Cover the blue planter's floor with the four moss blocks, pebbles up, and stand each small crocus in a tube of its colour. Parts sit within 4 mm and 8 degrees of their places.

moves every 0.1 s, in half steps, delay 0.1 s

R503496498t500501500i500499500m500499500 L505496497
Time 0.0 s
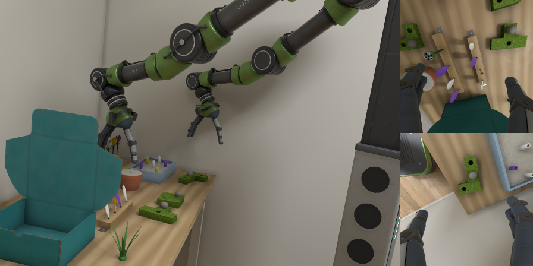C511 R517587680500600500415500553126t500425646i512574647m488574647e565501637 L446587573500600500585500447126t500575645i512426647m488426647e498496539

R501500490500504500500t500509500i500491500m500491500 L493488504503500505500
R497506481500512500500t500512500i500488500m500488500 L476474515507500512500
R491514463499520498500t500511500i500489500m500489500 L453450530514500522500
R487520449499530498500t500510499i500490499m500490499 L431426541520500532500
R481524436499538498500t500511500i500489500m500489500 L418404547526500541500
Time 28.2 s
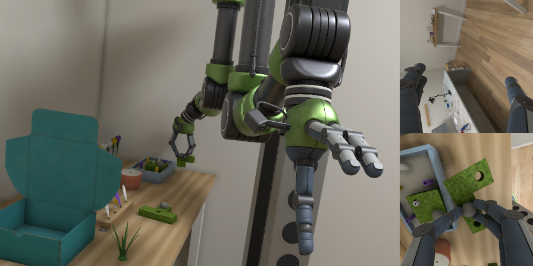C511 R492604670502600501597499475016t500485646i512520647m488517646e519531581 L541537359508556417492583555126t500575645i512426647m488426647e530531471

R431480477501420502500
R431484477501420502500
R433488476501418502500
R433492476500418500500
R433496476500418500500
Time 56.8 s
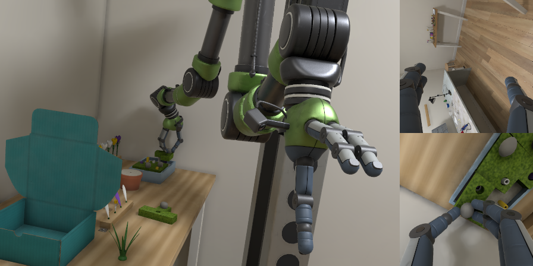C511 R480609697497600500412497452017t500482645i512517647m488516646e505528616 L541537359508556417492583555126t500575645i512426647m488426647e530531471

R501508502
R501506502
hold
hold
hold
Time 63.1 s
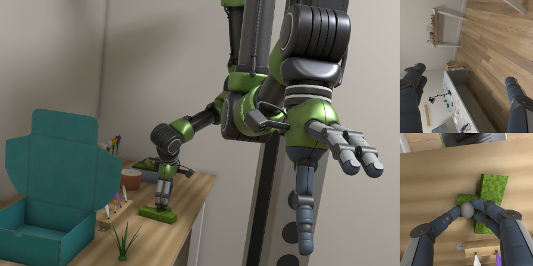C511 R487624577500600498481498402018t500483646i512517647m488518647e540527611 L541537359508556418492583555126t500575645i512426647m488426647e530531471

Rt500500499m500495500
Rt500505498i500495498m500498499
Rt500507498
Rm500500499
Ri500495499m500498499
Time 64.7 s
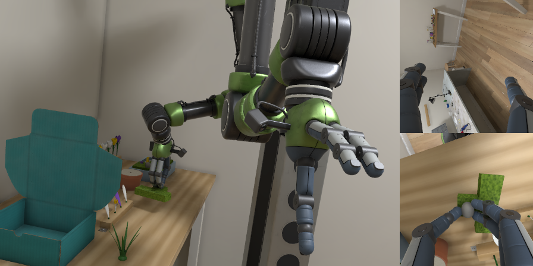C511 R480610590504600499462501407015t500485646i512516647m488517647e548526601 L541537359508556417492583555126t500575645i512426647m488426647e530531471

R450460635508552495500
R470462644505552504500
R490468650504550510500
R504476653503550512500
R508484656503550512500
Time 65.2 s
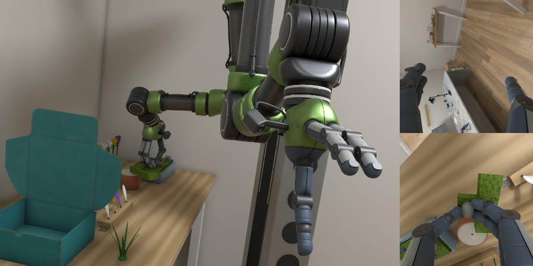C511 R471601619506600500430504429014t500485646i512516647m488516646e536530585 L541537359508556418493583556126t500575645i512426647m488426647e530531471

R508488656502550511500
R503492656503552508500
R501494655503552508500
R496498656501552506500
R494498655501554506500
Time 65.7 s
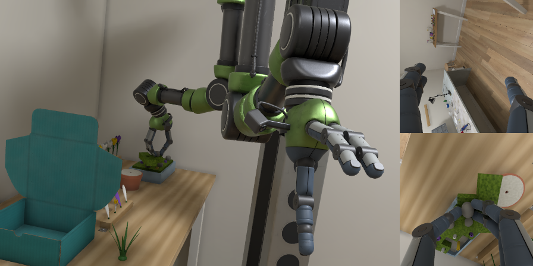C511 R472599646500600500411500454014t500485646i512516647m488516646e524532586 L541537359508556418492583556126t500575645i512426647m488426647e530531471

R491500655500554504500
R489502651500554504500
R487510645501550502500
R488518631501546502500
R491530598501534502500
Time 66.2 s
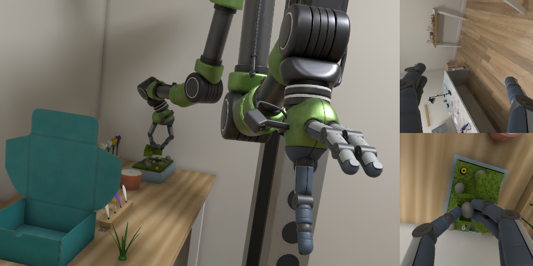C511 R470600677496600500401496489014t500485646i512516647m488516646e506530607 L541537359508556417492583555126t500575645i512426647m488426647e530531471

R495536560501522502500
R498530527
hold
hold
R502500499
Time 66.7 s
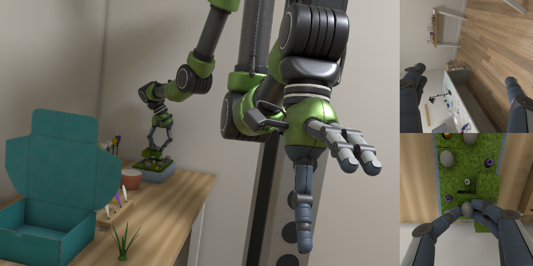C511 R469606690496600501400496505014t500485646i512516647m488516646e499525620 L541536360508556417493583555126t500575645i512426647m488426647e530531471

hold
hold
R500502500503500501500
R497504499507500500500
R496506498512500500500
R495508496513500499500
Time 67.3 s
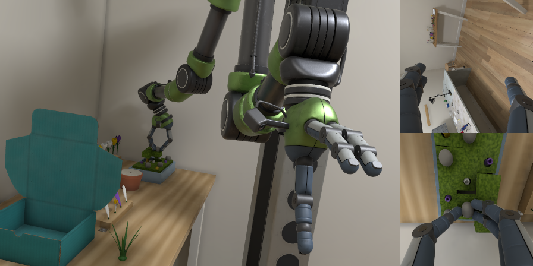C511 R468606690496600504400496505014t500485646i512516647m488516646e499525619 L541536359508556417492583555126t500575645i512426647m488426647e530531471

R498508497
R499510498506500499500
R502510499
R502510499
R502508499
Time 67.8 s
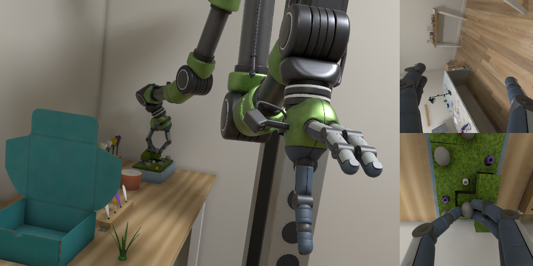C511 R468608689497600509400496505014t500485646i512516647m488516646e499526618 L541537359508556417492583555126t500575645i512426647m488426647e530531471

R502506499
hold
hold
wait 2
R501502502
R501504502
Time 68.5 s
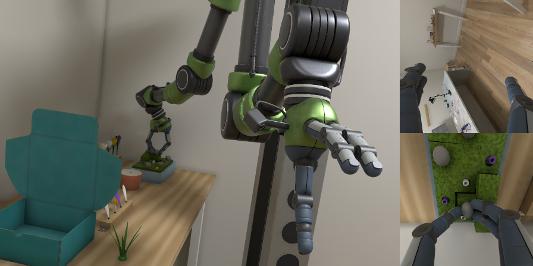C511 R468609689497600509400496505014t500485646i512516647m488516646e499526618 L541537359508556417492583555126t500575645i512426647m488426647e530531471

R502506499
R501506497
R502508499498500501500
R502510499497500502500
R502510503492500503500
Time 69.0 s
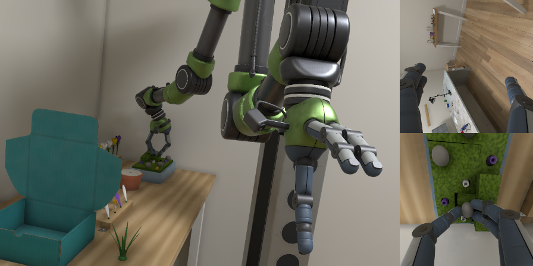C511 R468611689497600509400496505014t500485646i512516647m488516646e498525619 L541537359508556417492583555126t500575645i512426647m488426647e530531471

R502512503490500504500
R502516503489500502500
R502518503491500501500
R500498500502500499500
hold
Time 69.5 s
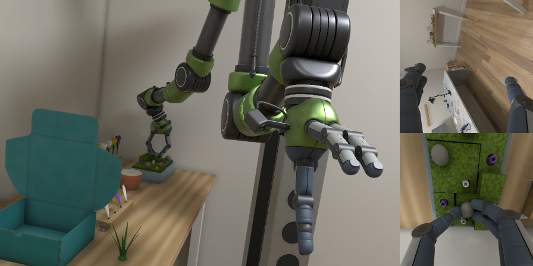C511 R468612690495600503400495505015t500484646i512515647m488516646e497524622 L541537359508556417492583555126t500575645i512426647m488426647e530531471

R501492497
hold
hold
hold
R502500499501500502500
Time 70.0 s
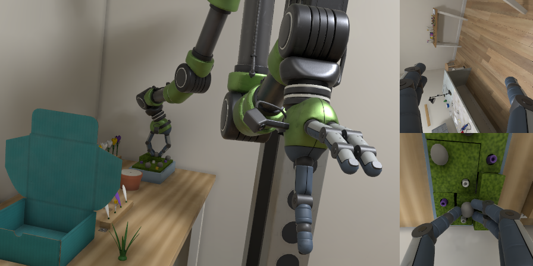C511 R467612690496600505400495505015t500484646i512516647m488516646e497525621 L541537359508556417492583555126t500575645i512426647m488426647e530531471

R503500498503502501500
R503502498507502500500
R505504497509502499500
R504506495512502500500
R502508496
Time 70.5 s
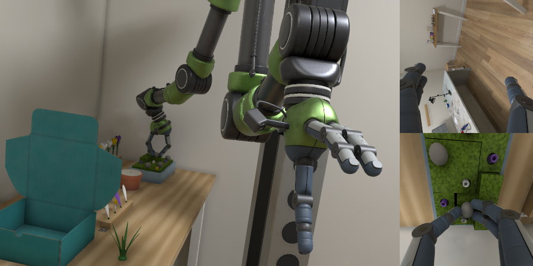C511 R468612690496600509400495506014t500484646i512516647m488516646e498525620 L541537359508556417492583555126t500575645i512426647m488426647e530531471

R502510496509500499500
R502512499
R502514499
R503514501
R503512501
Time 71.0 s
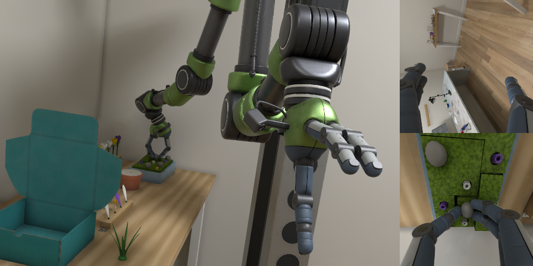C511 R468615689496599513400496506014t500485646i512516647m488516646e498526618 L541537359508556417492583555126t500575645i512426647m488426647e530531471

R503508501
hold
hold
hold
R502498499t500502499i500498499
R502492499t500501500i500499500m500499500
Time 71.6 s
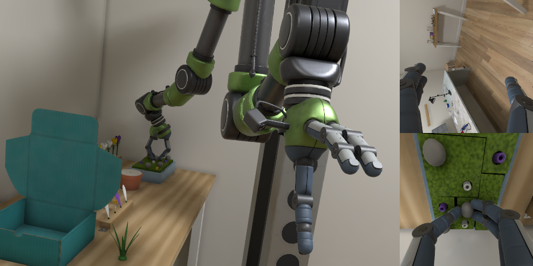C511 R468616689496599513400495506014t500485646i512516647m488516646e498526618 L541537359508556417492583555126t500575645i512426647m488426647e530531471

R499472498t500499500i500501500m500501500
R492452491500498500500t500497500i500502500m500503500
R466436469497488499500t500496500i500504500m500504500
R439432444495476496500t500493500i500505500m500506500
R412436423494468494500t500487500i500512500m500513500
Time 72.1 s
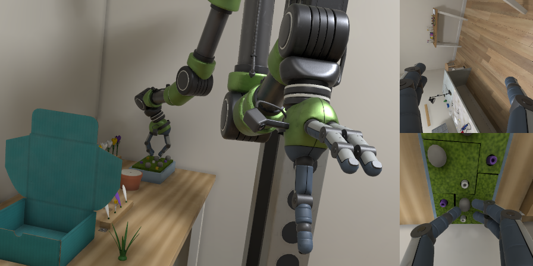C511 R465609687496599513400496503021t500481646i512519647m488519647e499527614 L541536359508556417492583555126t500575645i512426647m488426647e530531471

R398446408494462494500t500483499i500516499m500516500
R390454404494460494500t500487499i500513499m500512500
R389458402492458495500
R389460402492458495500
R388462400491458496500
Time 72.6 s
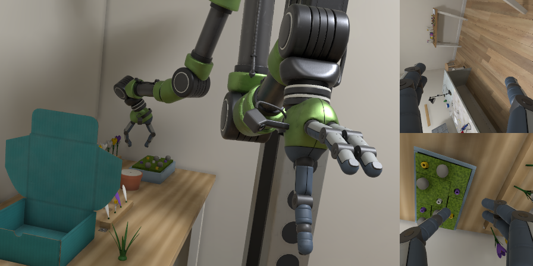C511 R446599671498600509402500479053t500464645i512534647m488534647e496528609 L541537359508556417493583555126t500575645i512426647m488426647e530531471

R388468400491460496500
R388474400491460496500
R392484403492460498500
R399496410492462498500
R419506428494468499500
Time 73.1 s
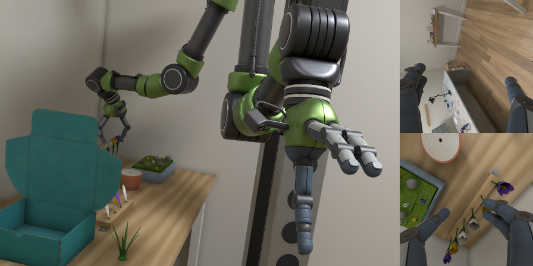C511 R424593651499600503412501453054t500464645i512535646m488535647e486525606 L541537359508556417493583555126t500575645i512426647m488426647e530531471

R442510449494476499500
R468510471497486499500
hold
hold
hold
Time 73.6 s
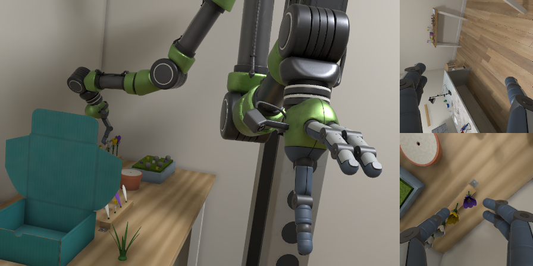C511 R411595641500600500420500439054t500464645i512535646m488535647e478522604 L541537359508556417493583555126t500575645i512426647m488426647e530531471

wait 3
R501498502
hold
hold
R503512501t500505500i500495500m500495500
R502526499
R501540497t500505500i500495500m500495500
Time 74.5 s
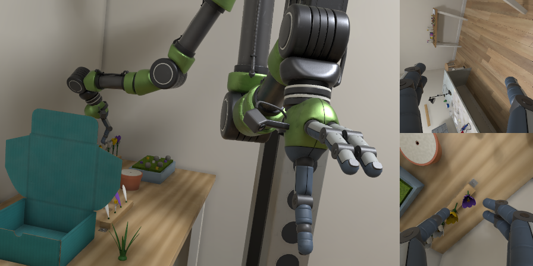C511 R411595641500600500420500439053t500464645i512535646m488534647e478522604 L541537359508556417492583555126t500575645i512426647m488426647e530531471

R499544498t500505500i500495500m500495500
R500540500t500505500i500495500m500495500
R502530499t500505500i500495500m500495500
R502518499t500505500i500495500m500495500
Rt500505500i500495500m500495500
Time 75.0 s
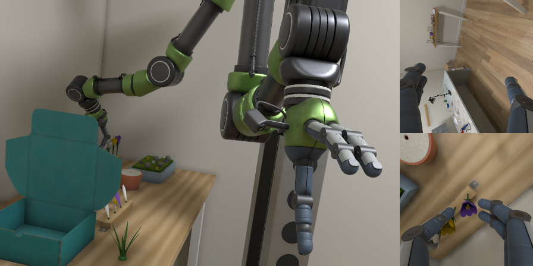C511 R411604641500600500420500439036t500473645i512526647m488526647e475520605 L541537359508556417493583555126t500575645i512426647m488426647e530531471

Rt500505500i500495500m500495500
Rt500505500i500495500m500495500
Rt500505500i500495500m500495500
Rt500505500i500495500m500495500
Rt500505500i500495500m500495500
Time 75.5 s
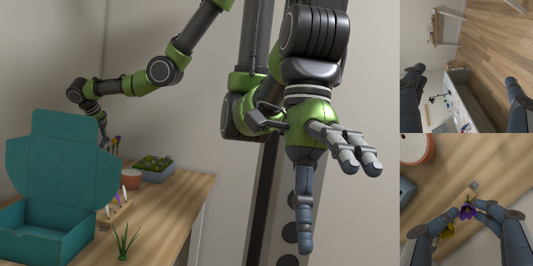C511 R411604641500600500420500439022t500480645i512520647m488519647e475520605 L541537359508556417492583555126t500575645i512426647m488426647e530531471

Rt500499500i500501500m500498500
Rt500502499i500498499m500498499
hold
Rt500504499i500497499
hold
hold
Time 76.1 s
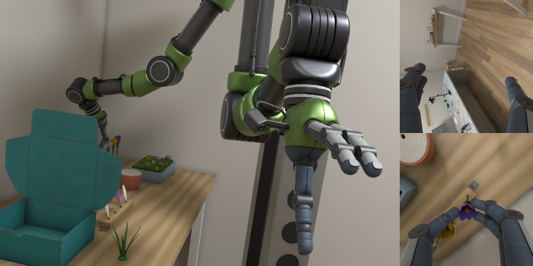C511 R411604641500600500420500439020t500481645i512519647m488517647e475520605 L541537359508556417492583555126t500575645i512426647m488426647e530531471

R501474502m500498499
R507448503
R528422515
R558414528499500498500
R590424550
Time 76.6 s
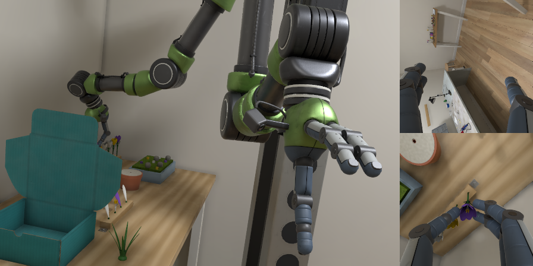C511 R413597642500600500421500439019t500482645i512519647m488517646e478522604 L541537359508556417493583555126t500575645i512426647m488426647e530531471

R612438569498500497500
R624456585
R625468594
R625478598
R624482599503500501500
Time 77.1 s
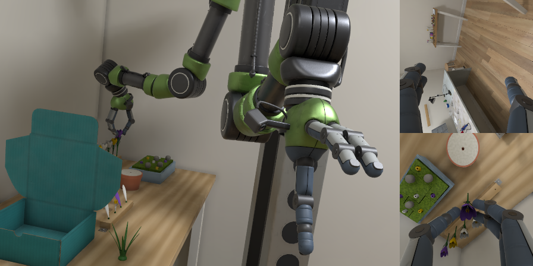C511 R437585658501600498421500439019t500482645i512519647m488517646e496528604 L541537359508556417492583555126t500575645i512426647m488426647e530531471

R627486600
R627488600
R627490600
R624492599
R619502595503500501500
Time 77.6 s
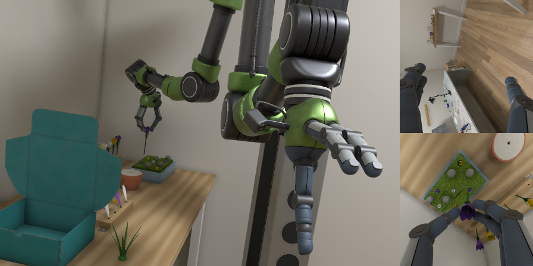C511 R462583678500600499421500439019t500482645i512519646m488517646e506530604 L541537359508556417492583555126t500575645i512426647m488426647e530531471

R608514586
R580528563
R549536540
R523528518
hold
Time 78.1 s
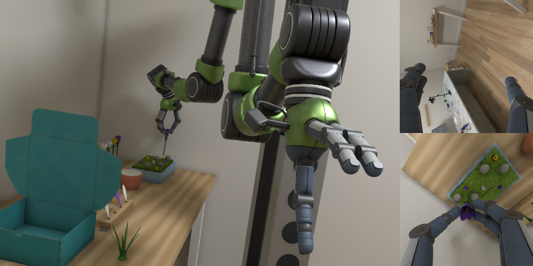C511 R476587690500600500421500439019t500482645i512518646m488517646e508530606 L541537359508556417492583555126t500575645i512426647m488426647e530531471

R504506502
hold
hold
hold
R505502492501500497500
R509506487500500496500
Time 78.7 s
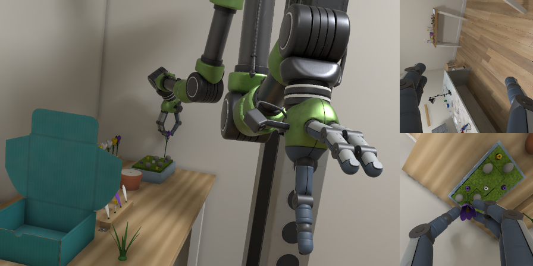C511 R477589690500600500421500439019t500482645i512518646m488517646e508530606 L541537359508556417492583555126t500575645i512426647m488426647e530531471

R508510486500500496500
R506510491
R504510495
R502512499
R503516501
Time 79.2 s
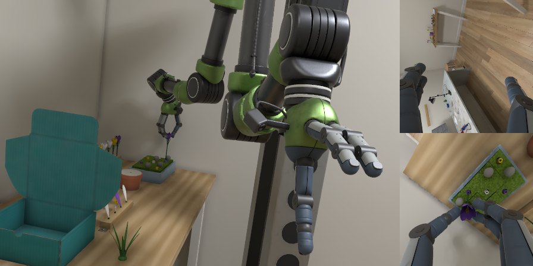C511 R478591688502600500421502439019t500482645i512518646m488517646e509530605 L541537359508556417492583555126t500575645i512426647m488426647e530531471

R501520502
R501526502
R500530500
R502530499
R502526499
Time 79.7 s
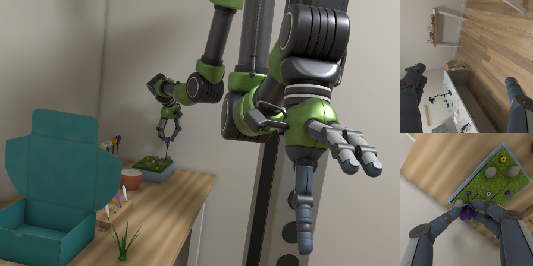C511 R478595689502600500421502439019t500482645i512518646m488517646e509530605 L541537359508556417492583555126t500575645i512426647m488426647e530531471

hold
hold
R502504499
hold
hold
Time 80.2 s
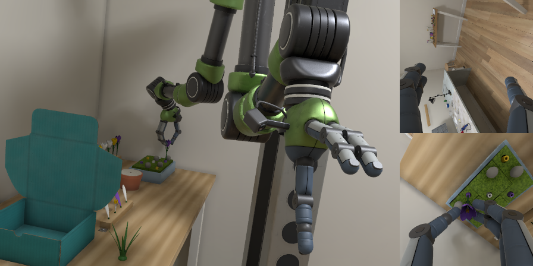C511 R478598688502600500421502439019t500482645i512518646m488517646e508530606 L541537359508556417492583555126t500575645i512426647m488426647e530531471

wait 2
R501496502m500499500
R501490502t500501500i500499500
R501468502t500499500i500501500m500501500
R493446497t500498500i500502500m500502500
R456442475t500496500i500504500m500504500
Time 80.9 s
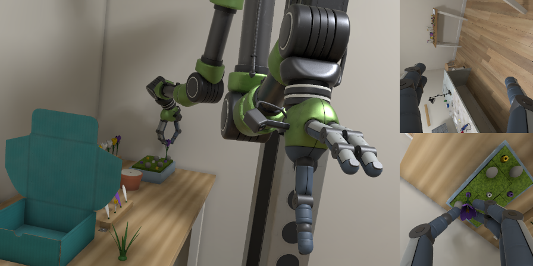C511 R478597689502600500421502439019t500481645i512519647m488517646e508530605 L541537359508556417492583555126t500575645i512426647m488426647e530531471

R410452450t500495500i500505500m500505500
R374472430498500501500t500488500i500512500m500512500
R354488422499500503500t500486500i500513500m500514500
R347504414t500490499
R344510414t500495499
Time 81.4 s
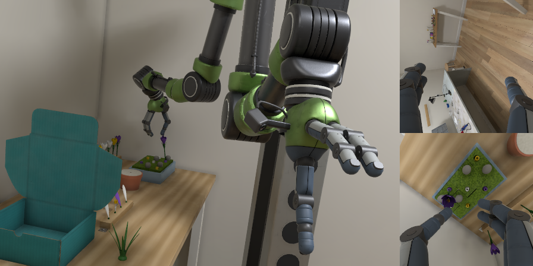C511 R458588678502600500421502439047t500466646i512531647m488530647e502529606 L541537359508556417492583555126t500575645i512426647m488426647e530531471

R344512414499500503500t500499500m500503500
R347514414498500504500
R352518418
R362520424
R390522437499500503500
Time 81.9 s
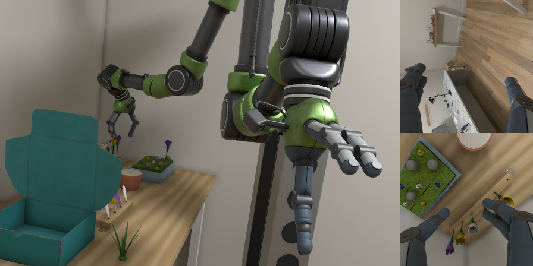C511 R430591663501600500421501439054t500464646i512535647m488535646e489526608 L541537359508556417493583555126t500575645i512426647m488426647e530531471

R419520454
R454514472
hold
hold
hold
